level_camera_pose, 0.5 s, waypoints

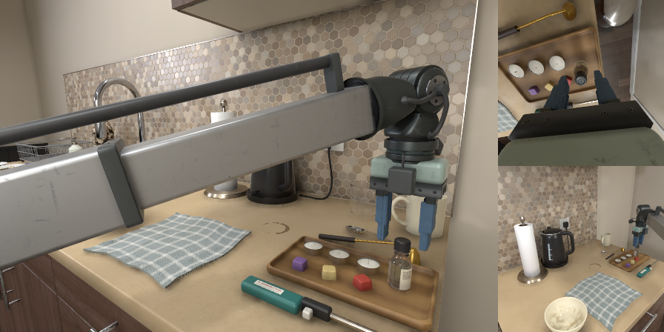R 240 194 416, 2 100 1, 75 -1 -66, 49. Camera 291, 0 19 98, 100 2 0
R560548354502600501575499434049

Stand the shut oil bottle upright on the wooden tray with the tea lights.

R551532350528596510573486433049
